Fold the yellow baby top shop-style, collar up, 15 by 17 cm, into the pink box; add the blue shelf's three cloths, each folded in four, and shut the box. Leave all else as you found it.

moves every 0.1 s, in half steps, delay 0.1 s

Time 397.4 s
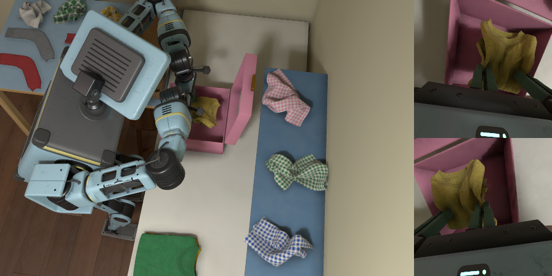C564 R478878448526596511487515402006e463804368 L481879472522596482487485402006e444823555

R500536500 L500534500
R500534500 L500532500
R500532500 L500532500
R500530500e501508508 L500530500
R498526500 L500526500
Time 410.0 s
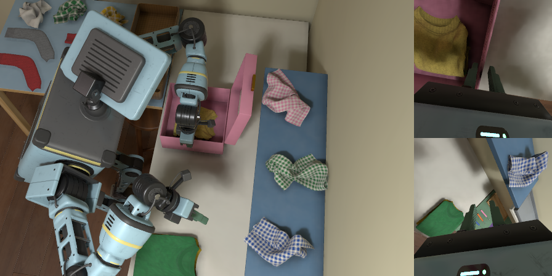C564 R492813331563576485568437462029e413802285 L476886430500600500486500401019e481817505

R539476478488486486500 L500500500500500500495
R535478480488486488500
R534478483488486488500 L500500500500500500495
R532480485488486486500
R528482486488486486500 L502500498500500500493
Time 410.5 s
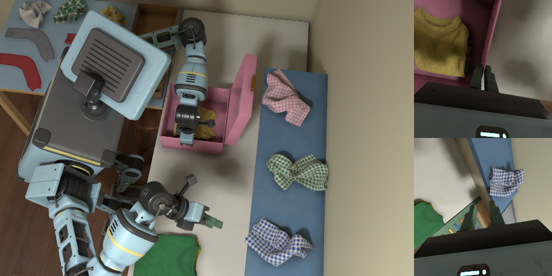C564 R503807326573566486563426479029e413804285 L476887430500600500486500401007e481817505

R522486486488486486500
R517488489490486487500
R510494497493490491500
L500498500
R500500500500500500500
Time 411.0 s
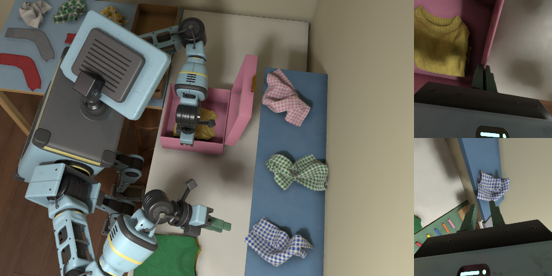C564 R507804324581557489557418493029e411806283 L477887430499600500487500401004e481817505

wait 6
L500496500
hold
hold
hold
L501498508
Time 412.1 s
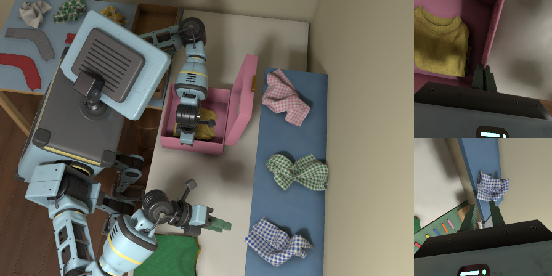C564 R507804324581557489557418493029e411806283 L477886430499600499487499401004e481817505

L502498516
L504498524
L504498528
L505500530
L505500530
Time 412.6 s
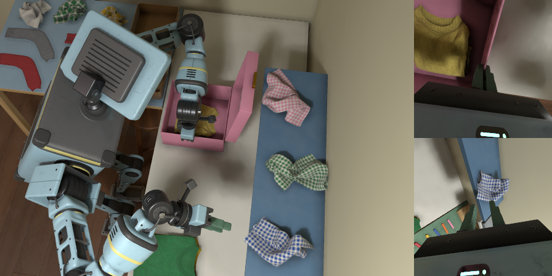C564 R507804323581557489557418493029e411806283 L477886435500600499486499401004e479817510

L505498532
L505498536
L503498536
L505498536
L506498538
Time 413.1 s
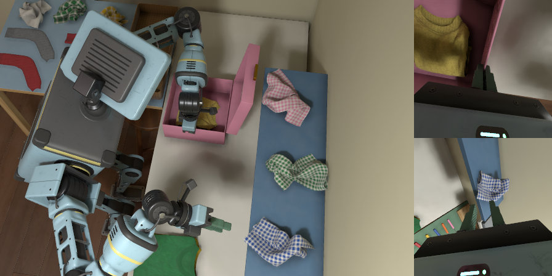C564 R507804324581557489557418493029e411806283 L478886443500600499486499401004e476818518

L506498540e483492531
L506498540
L506498540
L504500542
L506498542
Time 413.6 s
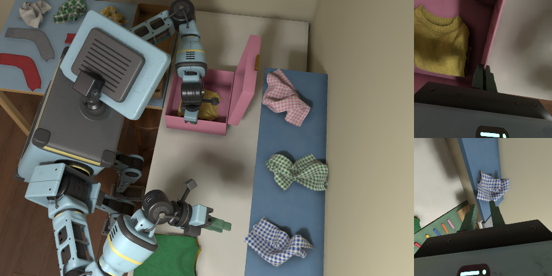C564 R507804323581557489557418493029e411806283 L480886455500600499486499401004e469818530

L506498542
L506498542
L507498543
L506498542
L506498542
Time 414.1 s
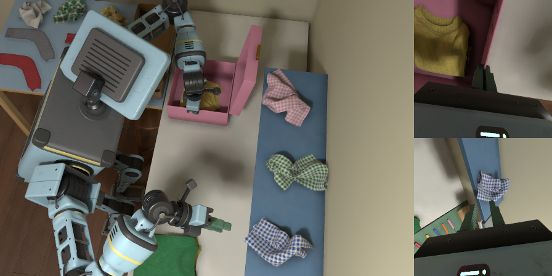C564 R507804323581557489557418493029e411806283 L482886465500600499486499401004e464819538

L506498542
L506498542e476496526
L506498540
L510498541502496500500
L515498542
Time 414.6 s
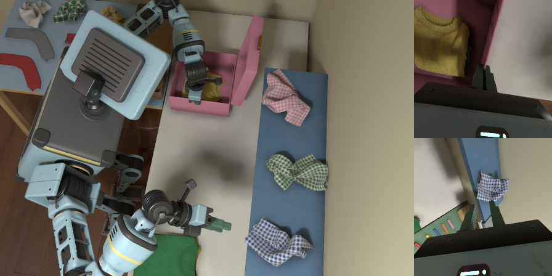C564 R507804323581557489557418493029e411806283 L484886477500600499487499401004e454820547

L519498546502496500500
L525498547502494500500
L529498544
L530498540502496500500
L531498534502496500500
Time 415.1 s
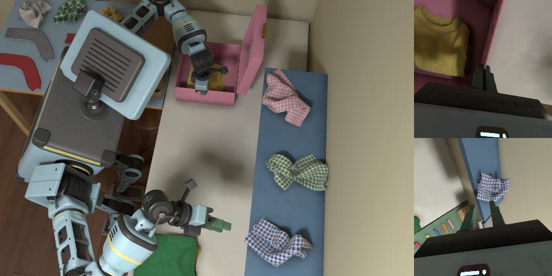C564 R507804324581557489557418493029e411806283 L491886489500600499490499401004e448822552

L530498526502496500500
L531498517502496500500
L532498513502496500500
L536496511e517490489
L540496508502498500500
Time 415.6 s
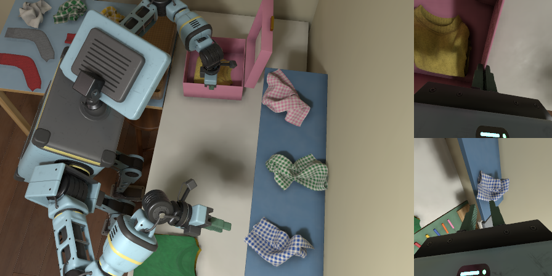C564 R507804324581557489557418493029e411806283 L499886494499600499493499400004e450821551

L543496505
L545498505502498498500
L545498505
L545498503502498498500
L547498503
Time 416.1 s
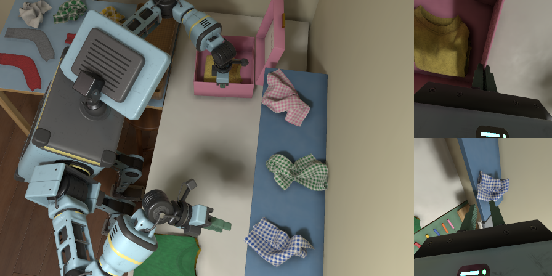C564 R507804324581557489557418493029e411806283 L511886495500600499496499400004e455821547

L547496503502498500500
L545496501
L540498500e523490476
L536498500502498498500
L535496501
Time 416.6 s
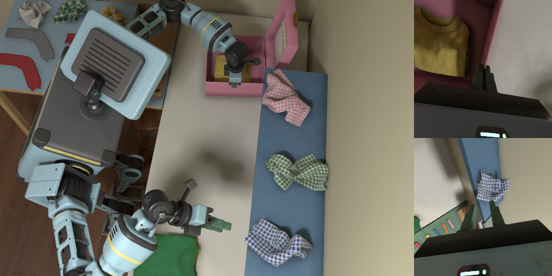C564 R507804324581557489557418493029e411806283 L523886495499600499498499400004e461820541

L529498502
L524496500502500500500
L516496500502498500500
L510498500502498498510
L506498501502500498507
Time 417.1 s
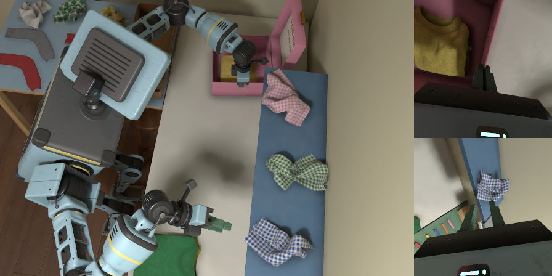C564 R507804323581558489557418493029e411806283 L528886496500600499500499400011e464820537

L502500502502500500500
hold
L498502500502500500510
L498500500
L500498500500500500500
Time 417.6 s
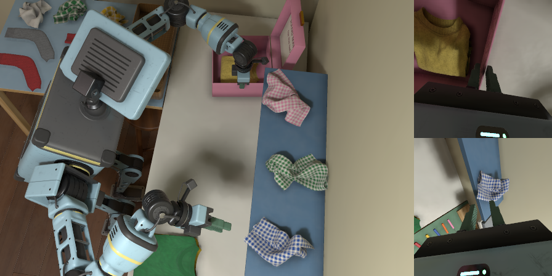C564 R507804324581557489557418493029e411806283 L528886496500600500500500400021e465820537

L500500500
L500500500500500500510
hold
L500498500
L500490500
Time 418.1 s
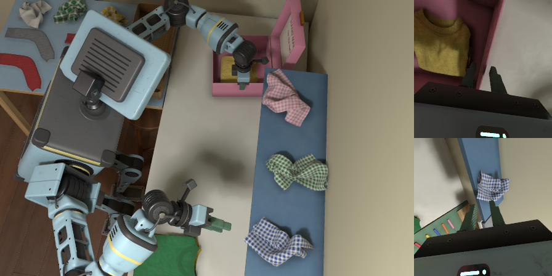C564 R507804324581557489557418493029e411806283 L528886496500600500500500400031e465820537

L500480500
L500468500
L498462500
L498474500
hold
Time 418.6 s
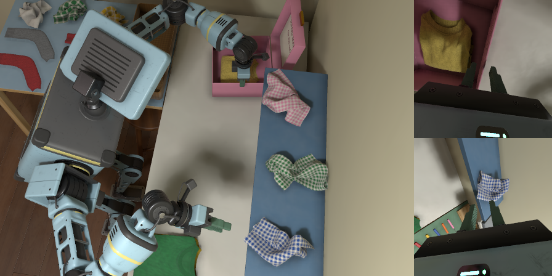C564 R507804323581557489557418493029e411806283 L528879496500600500500500400031e464818538

hold
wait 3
L502502500
hold
hold
hold
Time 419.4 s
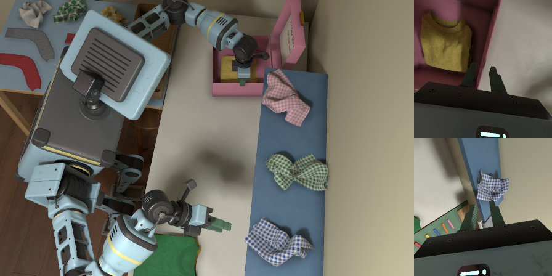C564 R507804324581557489557418493029e411806283 L529879496500600500500500400031e464818537

L498480500
L498460500
L500458500
L500470500
L500484500e498484498
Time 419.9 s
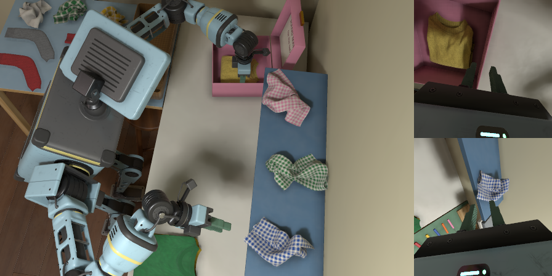C564 R507804323581557489557418493029e411806283 L528871496500600500500500400031e464815537

L500494500e500490498
hold
hold
R504504497499498496500 L498494498500504500500
R505512495499496492500e485508492 L497488494500510500500
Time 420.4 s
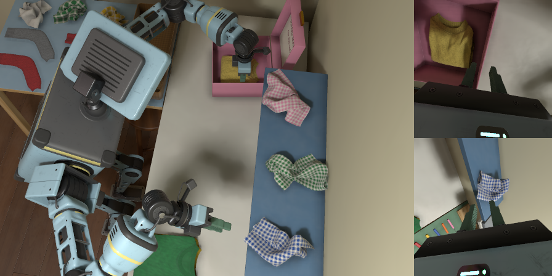C564 R508805323582557489556418493029e411807283 L528870496500600500499500400031e464814537

R507518495500496490500 L495482493500512500500
R509518495500496490500 L495480491500512500500
R509524495498496490500 L493484491500512500500
R511524492498496490503 L492488489500514500500
R511526492500494490500 L488494488500522500500
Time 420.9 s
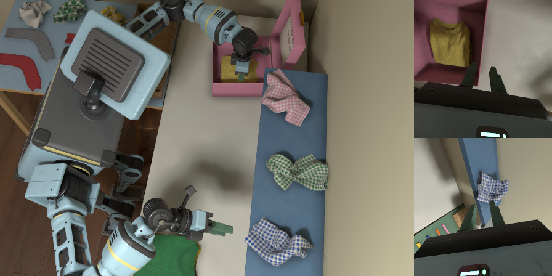C564 R510810322587549492549413496032e407811281 L527866493500600500487500401031e463812537

R511526492500494490500 L485500484500530500500
R509526491498496490500 L481502483500534502500
R509526493498496490500 L479502481500536502500
R511526492500496490500 L474504478500536500500
R511524492500496490500 L470504474500536500500
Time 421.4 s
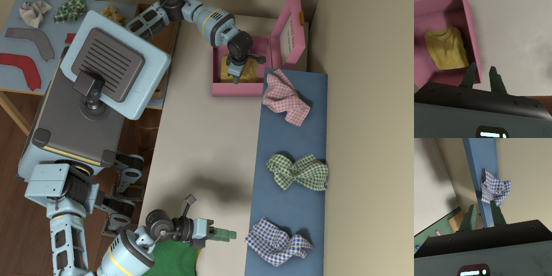C564 R513817320591540496540409498032e403817279 L521866488500600500457500410031e463813538

R509520493498496490500 L467504473500536500500e495496505
R507518495498494490500 L465504471500536500500
R506514497500494490500 L461504472500536500500
R504510497500496490500 L461504472500536502500
R502506500 L461506470500536502500
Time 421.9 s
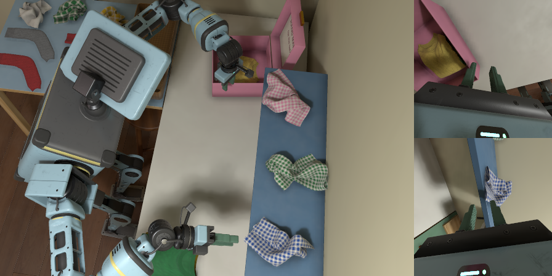C564 R514821318595532500532405500032e400820278 L513867481500600500432500427031e462813539

R502502500 L459506470500536500500
L459504470500534500500
L461504472500534500500e501492496
L463506471500536502500
L463504471500536502500
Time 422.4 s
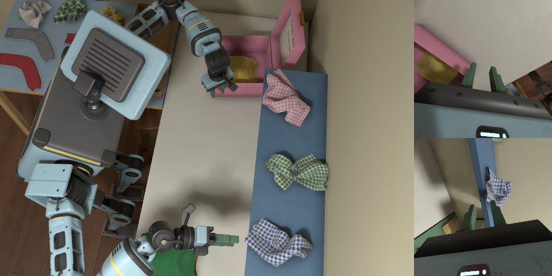C564 R515822318595531500531405500032e399821277 L501868472500600500410500457031e462813538

L466504475500536500500
L468504477500536500500
L473504480500536500500
L475504482502536500500
L479502485500534500500
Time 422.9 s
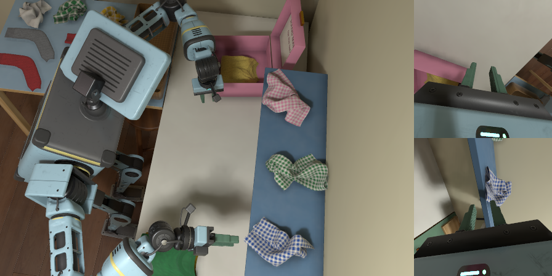C564 R515822318595531500531405500032e399821277 L493869466500600500401500489031e464813537

L484502488500532502500
L491502495500520502500
L498500498500508500500
hold
hold
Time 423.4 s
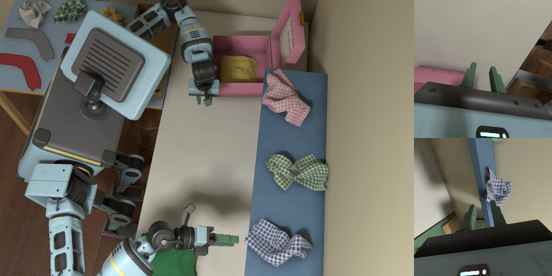C564 R515822318595531500531405500032e399821277 L491869464500600500400500505031e464814536

R503502504500510500500
R505502509500520500500
R506500515500526500500
R507500517500526500500e547480515
R507500519500526500500e553482518
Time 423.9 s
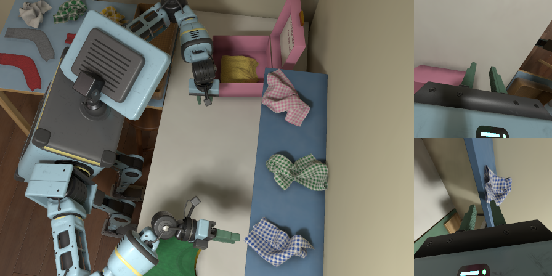C564 R516822321594531484531405495032e408818280 L491869465500600500400500505031e464814536

R507500521500526500500e558486521
R510502523500526500500e563486527
R509500521500526500500e561486529 L500502500
R507500517500526500500e557484532
R506502513500526500500
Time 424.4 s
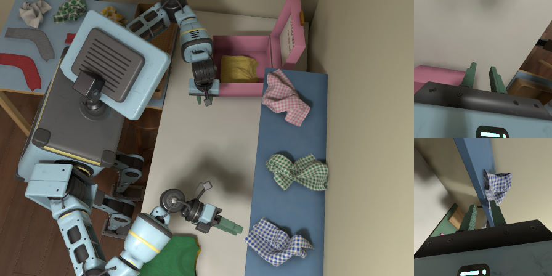C564 R518822326588531465529405488032e420815285 L491869464500600500400500505031e464814536

R507502509500526500500
R509502505500524500500
R510502498500514500500
R513502492
R516502487
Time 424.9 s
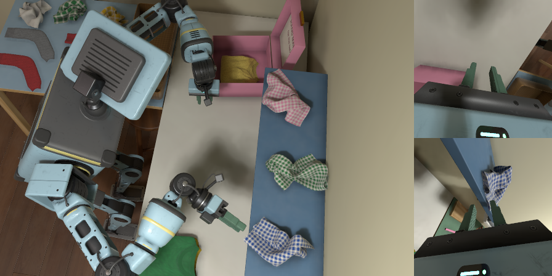C564 R521822327580531449526405483032e432813293 L491869465500600500400500505031e464814536

R520504487
R522504486
R522502486
R517502489
R513504492500500500500
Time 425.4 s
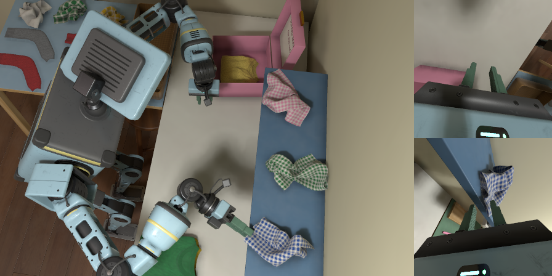C564 R526823323580531449526405483032e433814293 L491869464500600500400500505031e464814536

R511506492
R509508493
R507510495
R504510497
R502510500
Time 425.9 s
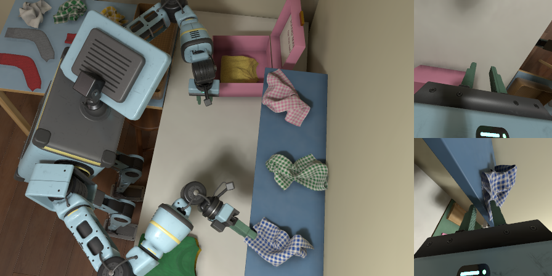C564 R528826322580531449526405483032e433815293 L491869464500600500400500505031e464814536

R502508500
hold
hold
R498506502
R495506505
R491506505e498492500
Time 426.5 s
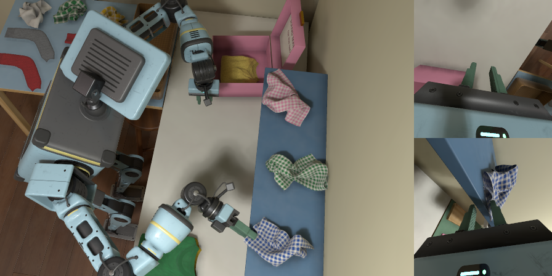C564 R528826322580530449525405484033e433816293 L491869464500600500400500505031e464814536

R489506506
R489506506
R489506508
R489504508
R489504506
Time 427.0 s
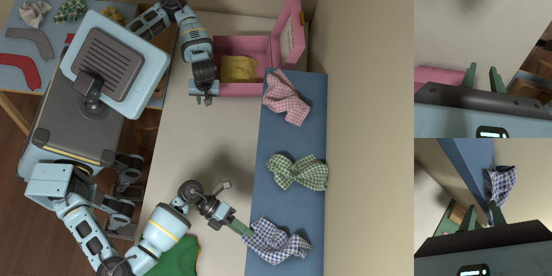C564 R525826324581530449525405484033e432814293 L491869464500600500400500505031e464813536

R491504505
R491504505
R493504505
R494502503500500502496
hold
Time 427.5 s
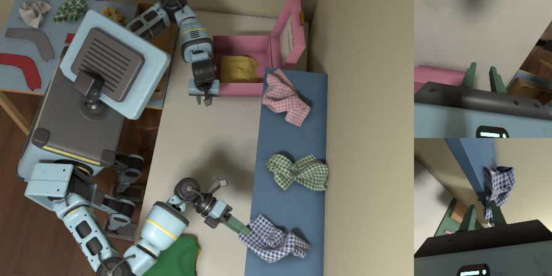C564 R523826325581530449525405484032e432814292 L491869464500600500400500505031e464813536

R498502500500500502495
R500500500
R502500500500500502494
R504496497
R504494497500500502495
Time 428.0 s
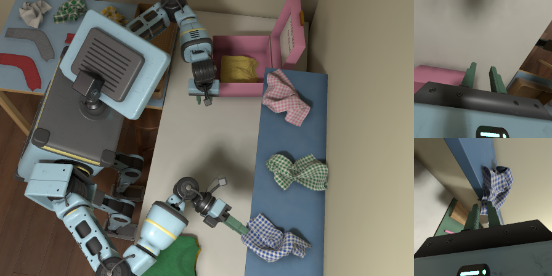C564 R522825325580531449526405484018e432814292 L491869464500600500400500505031e464813536

R504492497
R504492497500500500496
R504492497
R504494499500500500497
R504494499
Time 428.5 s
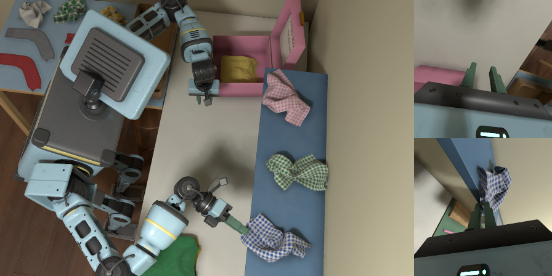C564 R523823325580531449526405484002e432813293 L491869464500600500400500505031e464813536

R504496499500500500505
hold
R502500500
R500500500500500500497
hold
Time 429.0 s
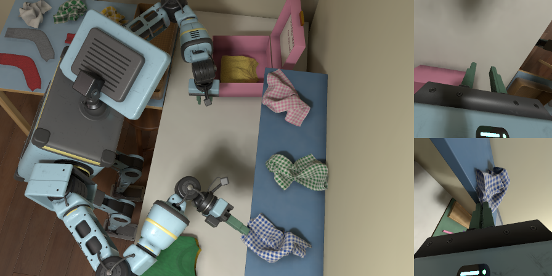C564 R524822325580531449526405484004e432813293 L491869464500600500400500505031e464813536

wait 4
R500500500
R498498500
R494496503
R491494505
R487492510
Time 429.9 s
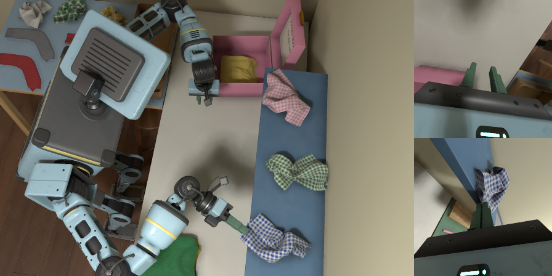C564 R523822325580531449526405484001e432813293 L491869464500600500400500505031e464813536

R485492510
R487494508
R493496505
hold
hold
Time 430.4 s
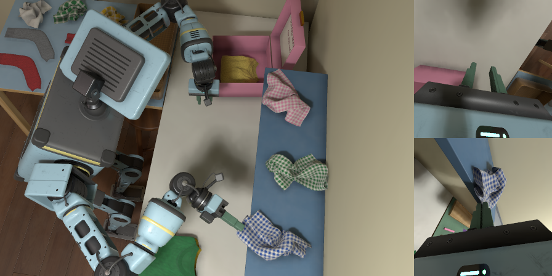C564 R520820327580531449526405484001e432812293 L491869464500600500400500505031e464813536

R500500500
hold
R494498501502500502500
R487494506503496506500
R479488509505494509500
R475484510506494511500
R471482510506494511500
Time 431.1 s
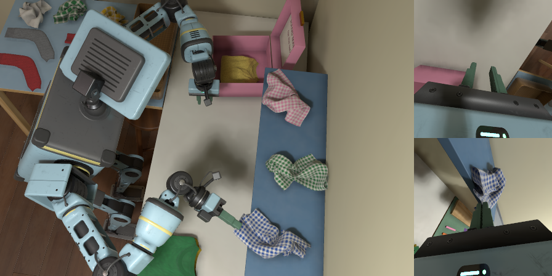C564 R517818329580536452531407482001e430810292 L491869464500600500400500505031e464813536

R470480513505492509500e481480493
R466480513505492509500
R464478514506494511500
R464478514506494511500
R466480515504494512500
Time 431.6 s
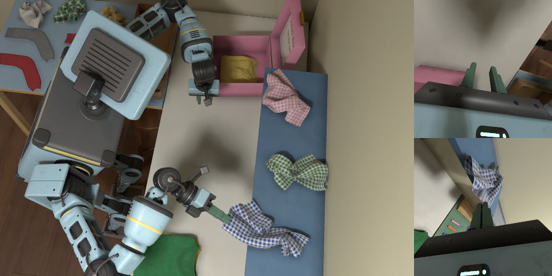C564 R508813332579546459541411479001e426806290 L491869464500600500400500505031e464814536

R466480515503494510500
R466480515505494509500
R468482515506492511500
R470486517506492511500
R472490516506494511500
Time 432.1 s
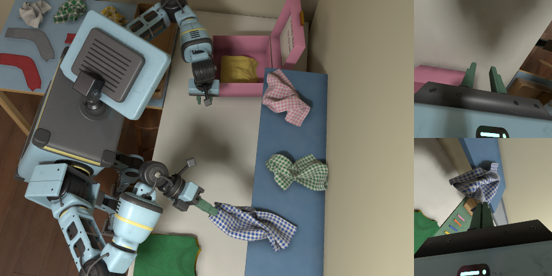C564 R499808336577554466549416479001e424803290 L491869464500600500400500505031e464814536

R474490518506492513500
R475492520504492516500
R473492522504492516500
R473492524504490516500e497482505
R473494524506490515500
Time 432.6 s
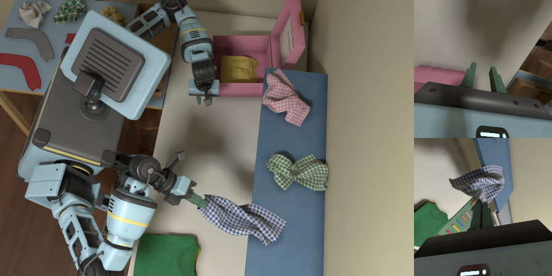C564 R491805342571566475562425479001e423799291 L491869464500600500400500505031e464814536

R476494526506492515500
R476494526504492516500
R478494528504490516500
R480496529504490514500
R482496529504492514500
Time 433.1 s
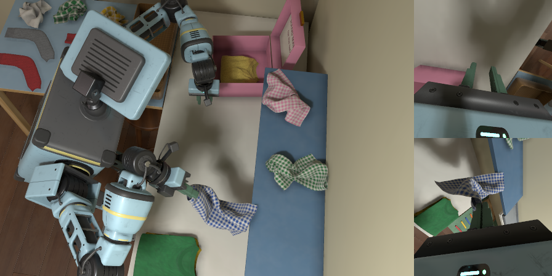C564 R485803349563576484574435481001e425796294 L491869464500600500400500505031e464814536

R484498529504492516500
R488498530506490515500
R492500529506490515500
R496502527504490514500
R502504528502490512500
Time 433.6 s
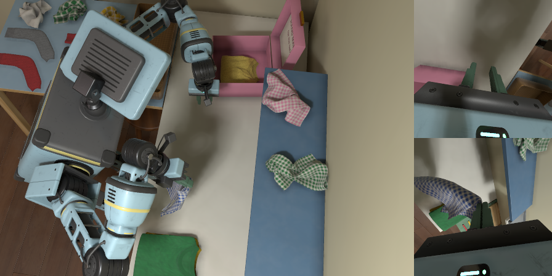C564 R481803357553584493583446485001e429793298 L491869464500600500400500505031e464814536

R505508532500490510500
R505512534499488508500
R507514535499488508500e519494519
R508516537500488510500
R508518541500490510500
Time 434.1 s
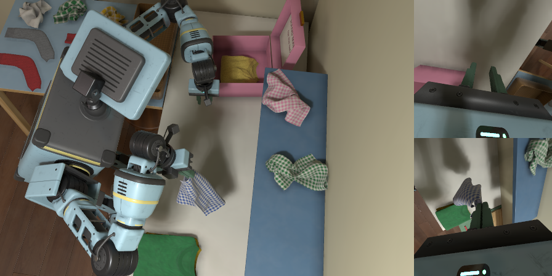C564 R483806366546589497589454494001e435792304 L491869464500600500400500505031e464813536

R510522541500490510500
R510522541499488508500
R508522539499488508500
R508522539500488510500
R510524539500488510500
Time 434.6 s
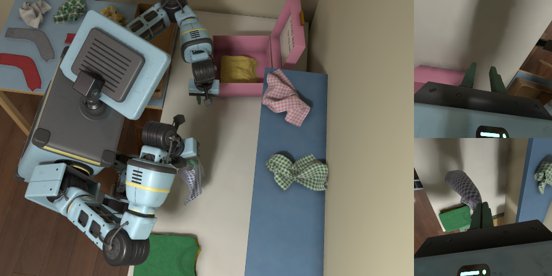C564 R485811375539592501592461503001e441793309 L491869464500600500400500505031e464813536

R510524537499488508500
R509520533499490508500
R507518529500488510500e516500524
R506518527500488510500
R506514523499488508500
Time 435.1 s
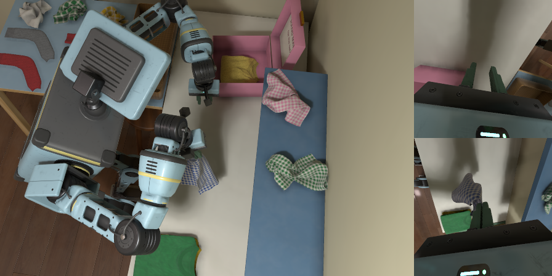C564 R488817386529596504594470514001e448794317 L491869464500600500400500505031e464814536

R503512520499488508500
R502508512499492508500
hold
hold
hold
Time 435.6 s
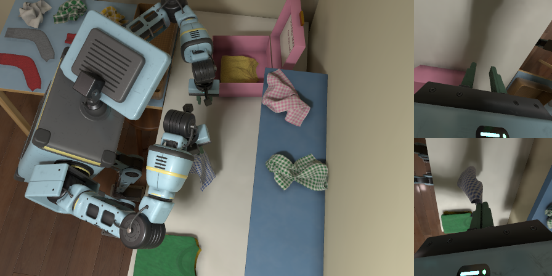C564 R488819389523597505595476521001e450795320 L491869464500600500400500505031e464814536

hold
hold
hold
hold
hold
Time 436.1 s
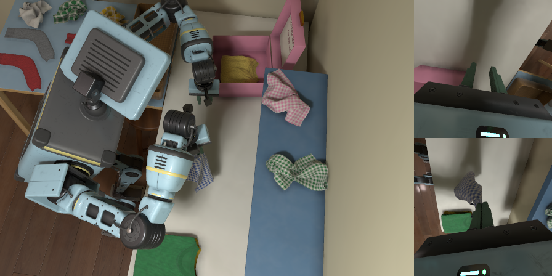C564 R488819389523597505595476520001e450795320 L491869464500600500400500505031e464814536

hold
hold
hold
hold
hold
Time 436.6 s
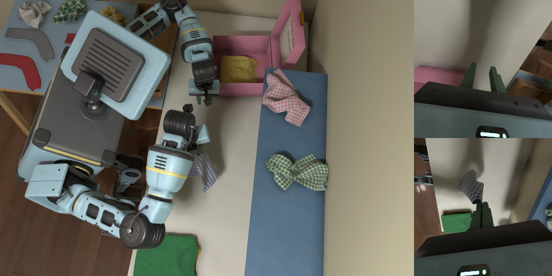C564 R488819389523597505595476520001e450795320 L491869464500600500400500505031e464814536

hold
hold
hold
hold
hold
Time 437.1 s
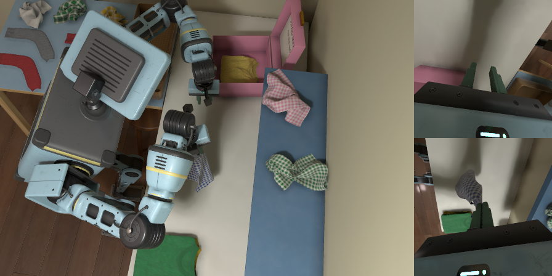C564 R488819389523597505595476520001e450795320 L491869464500600500400500505031e464814536

hold
hold
hold
hold
hold
